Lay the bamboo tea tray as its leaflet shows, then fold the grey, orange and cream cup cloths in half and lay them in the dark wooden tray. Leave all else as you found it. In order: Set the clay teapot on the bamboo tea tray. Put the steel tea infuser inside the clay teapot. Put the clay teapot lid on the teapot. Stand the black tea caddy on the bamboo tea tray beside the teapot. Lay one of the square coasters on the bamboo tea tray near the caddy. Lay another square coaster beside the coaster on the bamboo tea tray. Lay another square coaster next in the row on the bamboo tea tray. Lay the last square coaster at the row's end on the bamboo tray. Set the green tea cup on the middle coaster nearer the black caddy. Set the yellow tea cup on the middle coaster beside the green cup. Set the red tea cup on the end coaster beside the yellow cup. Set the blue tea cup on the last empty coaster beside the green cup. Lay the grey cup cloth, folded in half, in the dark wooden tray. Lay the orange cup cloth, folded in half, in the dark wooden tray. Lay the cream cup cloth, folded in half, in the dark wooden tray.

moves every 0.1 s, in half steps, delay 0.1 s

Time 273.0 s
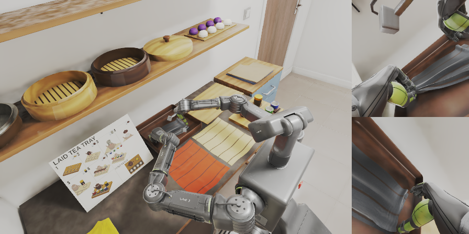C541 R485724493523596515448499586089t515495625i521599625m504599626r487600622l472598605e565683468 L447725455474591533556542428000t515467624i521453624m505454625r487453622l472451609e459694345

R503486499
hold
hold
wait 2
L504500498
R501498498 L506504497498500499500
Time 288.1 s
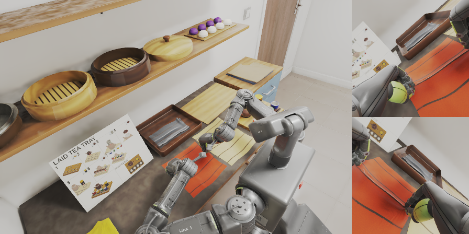C541 R514725425496600501429496570000t514538623i520548625m504544624r487547621l472549610e574679473 L477725393499600506561506421000t516456622i520443625m504445624r488447621l472445609e456687303

hold
hold
hold
hold
R502494501 L503494499t501492497
R502488501502500501500t503512496 L503488499i500508498
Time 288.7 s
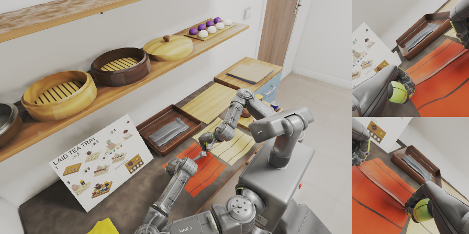C541 R514724425496600501429496570000t514538623i520548625m505544623r487547621l472549610e574678473 L477724393499600506561505421000t516455622i520443625m504445624r488447621l473445609e456687303

R502484501i499490496 L502484501501500503500t501493498i500507498
R503482499501500503500t503511496 L500482500r500501500
R503478499i500491496e504476500 L503476499l500501500
R503474499502500501500e502466497 L503472499502500501500i500508497
R503468499503500502500t503511497e503460495 L502470501r500501500
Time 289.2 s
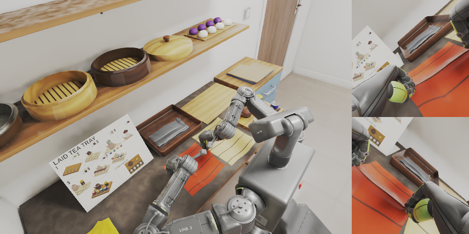C541 R514719425494600502429494570000t514537623i521547624m505544623r487547621l472549610e575675473 L477719393498600507561507421000t516455622i521443625m504445624r488448621l472446609e456685303

R503466499e505464496 L501468498501500503500
R502462501501500503500 L503462499502500504500
R502458501502500504500t502512496m500499500 L502458501
R503456499503500502500e507460492 L502456501501500503500
R503452499503500502500e513444489 L502452501502500504500
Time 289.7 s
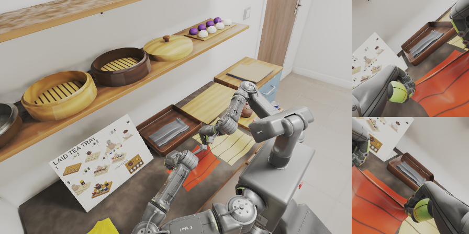C541 R514709425492600505429491570000t514537624i522545624m505545624r487547621l472549610e576666472 L477710393496600508561509421000t517455622i521443625m504445624r488448621l472446609e456681304

R502448504504500505500e517452491 L502446501502500504500
R501444507504500505500 L500444504502500504500
R499444518504500505500 L497446517504500505500
R495448529506500506500 L495446529506500506500
R491458543509500508500 L493454540508500507500
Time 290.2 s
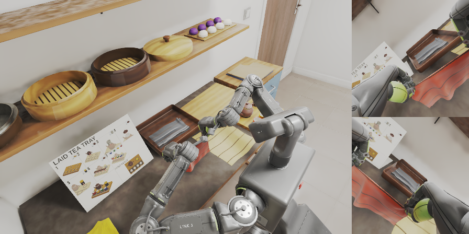C541 R513695428489599509429486569000t514537624i522545624m505545624r487547621l472549610e580655470 L477695396492599512560514421000t517455622i521443625m504445624r488448621l472446609e456675308

R491466552510500510500 L492464551509500508500e497482537
R490474559508500509500 L491472557509500508500
R489480560508500509500 L489478560508500509500
R487484559509500508500 L489482560510500510500
R485482558509500508500 L487484559511500509500
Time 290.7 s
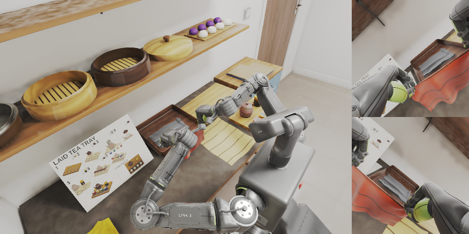C541 R510687444481597517431475568000t514537624i522545624m505545624r487547621l472549610e589656473 L473687411485597519559524423000t517455622i521443625m504445624r488448621l472446609e455671319

R483482559508498509500 L484484557509500508500
R483486559508498509500 L483486559509500508500
R481488558508500509500 L481488558509500508500
R476490558508500507500 L476490558508500507500e505498535
R473492556508500507500 L473494556508500507500e506496531
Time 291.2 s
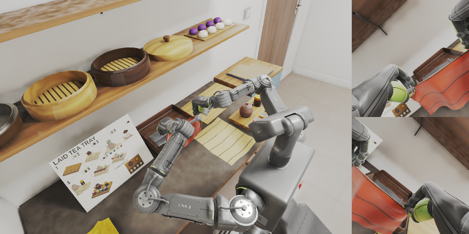C541 R504684461474594524432465565000t513538623i522544623m505545624r487547621l472549610e596660476 L468684428478594527557535425000t517455622i521443625m504445624r488448621l472446609e456671331

R471494555508500507500 L471494555508500507500e505506532
R469496554507500508500 L469496554508498507500e505510535
R468498553505500507500 L469498554508498507500e506508531
R466498552506500506500 L469500551508500507500e507506529
R464500551508500507500 L467502550508500507500
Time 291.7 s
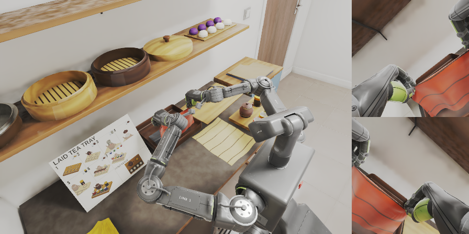C541 R495683477469591529435458563000t513538623i522544623m505545624r487547621l472549610e597664477 L459683444473591533555542428000t517455622i521443625m504445624r488448621l472446609e458672340

R462502550508500507500 L464502551509500505500
R462504550506500506500 L462504550507500504500
R463506548505500507500 L461508549506500506500
R462508547506500506500 L462508547506500506500
R460508546506500506500e477508496 L461508545504500505500
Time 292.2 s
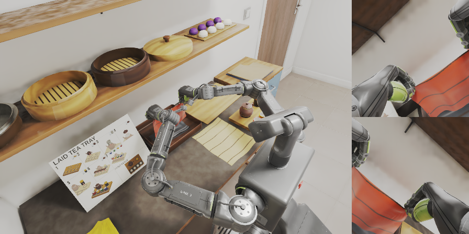C541 R485685491465587534437451560000t513538623i522544623m505545624r487547621l472549610e593668478 L449685459469587538553549431000t517456622i521443625m504445624r488448621l472446609e460675349

R461508545504500505500 L462510543505500503500
R464506539504500505500 L463510541507500504500e514506533
R465508538504500505500 L465508538506500506500
R467508534504500505500 L469506535504500505500
R470506533504500505500 L471508532503500502500
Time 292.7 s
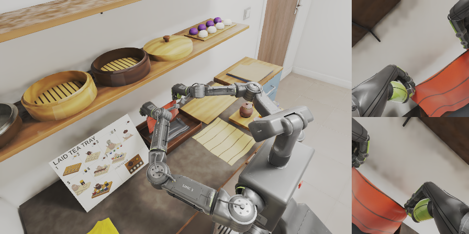C541 R474688504462585538438447558000t513538623i522544623m505545624r487547621l472549610e585670476 L438688471466584541551554433000t517456622i521443625m504445624r488448621l472446609e464677358

R473504531504500505500 L472506530505500503500
R474506526 L475504527
R477504524502500504500 L477504524502500504500
R479502520504500505500 L479504520502500504500
R482502520 L482504520503500502500
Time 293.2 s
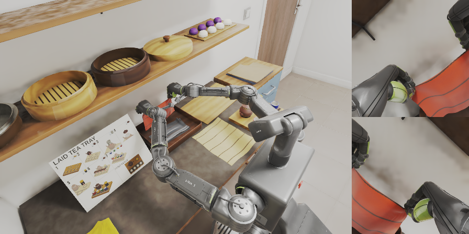C541 R467690512460582540440443556000t513538623i522544623m505545624r487547621l472549610e578674474 L430690479464583543550556434000t517456622i521443625m504445624r488448621l472446609e469678366

R484502516 L486502517503500502500
R488500514502500501500 L488502514
R490500510503500502500 L488502509
R491500508 L492500507502500501500
R494500506e485496494 L495500504
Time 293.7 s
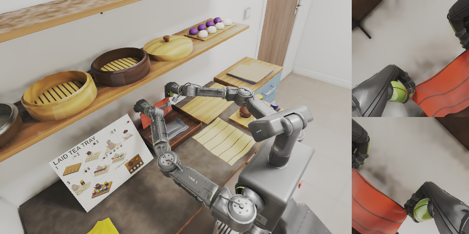C541 R462691517459581542440441555000t513538623i522544623m505545624r487547621l472549610e574675472 L426691484463581544549558435000t517456622i521443625m504445624r488448621l472446609e473679372

R497498501 L499498502
hold
L502496497502500501500
hold
hold
